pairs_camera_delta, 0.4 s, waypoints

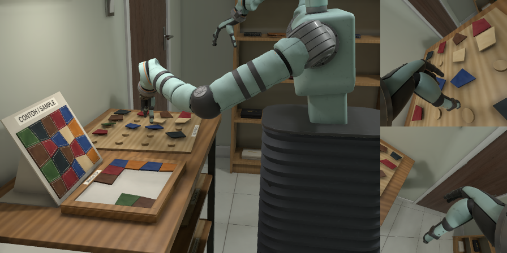R 140 -337 1759, 0 95 30, -81 -18 56, 81, tips 13 -10 103, 18 89 104, 3 90 105. L -146 -32 1499, 1 95 30, 38 28 -88, 43, tips 12 -1 105, 12 -77 105, 6 -36 62. Base. Camera 486, 0 -95 -30

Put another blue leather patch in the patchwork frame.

R: position x=+0 y=+0 z=+0 | L: position x=+0 y=+5 z=+21 rotation rx=+0.0 ry=+4.5 rz=+2.1 grip=+1 thumb thumb_x=+0 thumb_y=+0 thumb_z=+0 index index_x=+0 index_y=+0 index_z=+0 middle middle_x=+0 middle_y=+0 middle_z=-1 | base forward=+0 left=+0 turn_left=+0.0
